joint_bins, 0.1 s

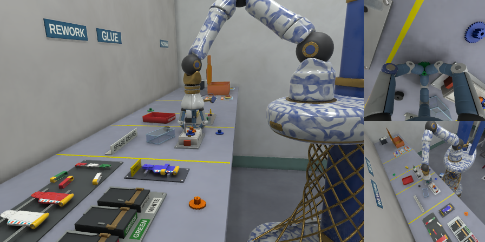R joints 57 45 37 115 -48 35 -52, 431 -186 2, 1 0 -100, 42 91 0, 5, tips 0 -10 132, 9 5 131, -9 5 132. Torso joints 527. Base. Camera 746 699 282, -28 -93 -25, -95 30 -4

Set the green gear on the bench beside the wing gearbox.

128 128 128 128 128 128 128 11 128 126 128 131 129 129 125 129 129 128 128 128 128
